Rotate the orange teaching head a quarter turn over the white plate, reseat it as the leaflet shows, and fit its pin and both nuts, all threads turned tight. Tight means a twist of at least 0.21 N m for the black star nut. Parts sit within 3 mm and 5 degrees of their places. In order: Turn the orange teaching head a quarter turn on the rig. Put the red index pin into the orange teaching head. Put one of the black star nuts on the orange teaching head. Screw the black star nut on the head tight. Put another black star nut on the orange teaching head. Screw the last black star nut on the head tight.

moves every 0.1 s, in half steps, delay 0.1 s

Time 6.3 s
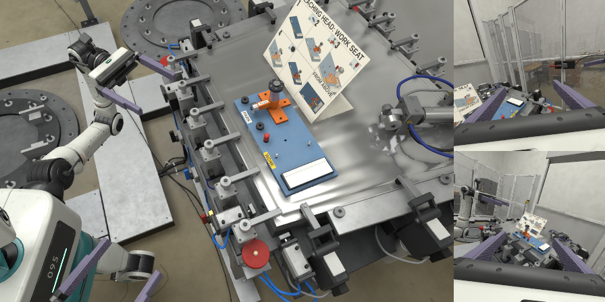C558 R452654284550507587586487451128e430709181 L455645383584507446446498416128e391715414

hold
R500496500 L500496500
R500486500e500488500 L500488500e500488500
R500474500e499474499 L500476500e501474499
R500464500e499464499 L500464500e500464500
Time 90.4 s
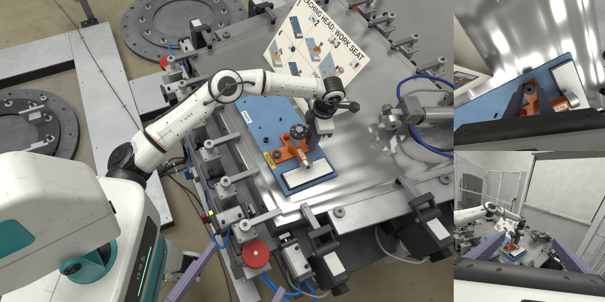C558 R508636276557507582582487444128e477691175 L571723394499600501496501400030e498643387

L500502500494616500500
L500502500494616500500
L500502500496616501500
L500502500496616501500
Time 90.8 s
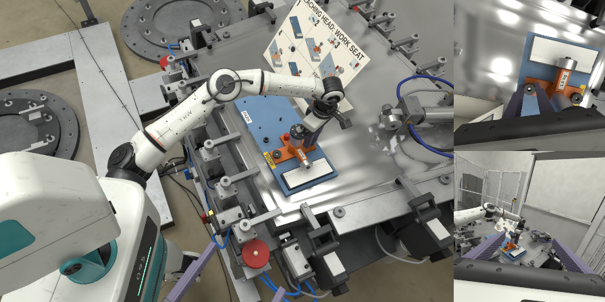C558 R508636276557507582582487444128e477691175 L571723394499600500420500440030e498645388

L500502500497616503500
L500502500497616503500
L500502500497616503500
L500502500497618503500
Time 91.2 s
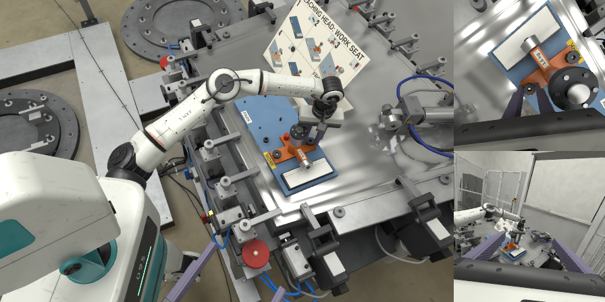C558 R508636276557507582582487444128e477691175 L571723394500600500403500523030e497646389

L500502500499618501500
L500502500499608501510
L500500500499568501505
hold
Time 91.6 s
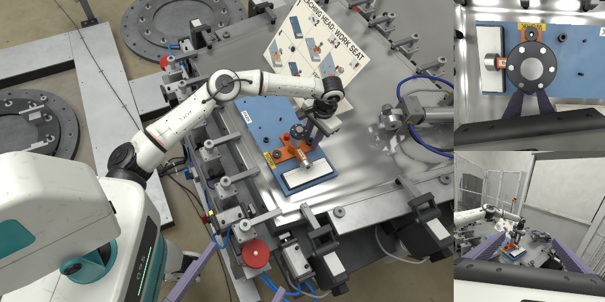C558 R508636276557507582582487444128e477691175 L571723394499600500453500588030e498647389

hold
hold
hold
hold
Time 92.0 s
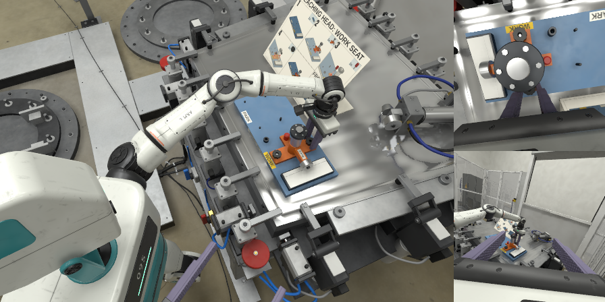C558 R509636276557507582582487444128e477691175 L571723394498600499463500593035e498647389

hold
L499500499500452500500
L500500500501404501500
L500500500503386500500
L500500500503384500500
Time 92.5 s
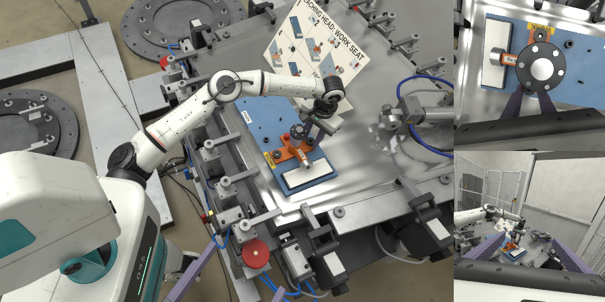C558 R508636276557507582582487444128e477691175 L571723394498600499426499567035e498646389

L500500500501382501500
L500500500501382501500
L500500500503384500500
L500498500503384500500
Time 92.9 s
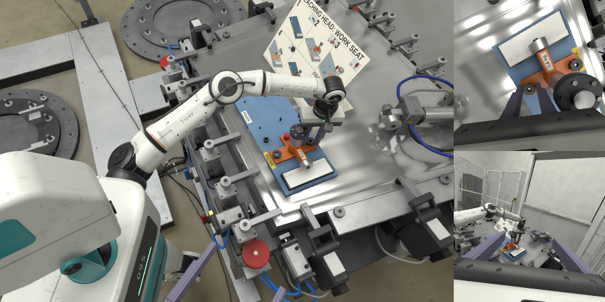C558 R509636276557507582582487444128e477691175 L571723394498600499401498485035e499645387

L500500500503384500500
L500500500503384500500
L500500500501384499500
L501500499501384499500
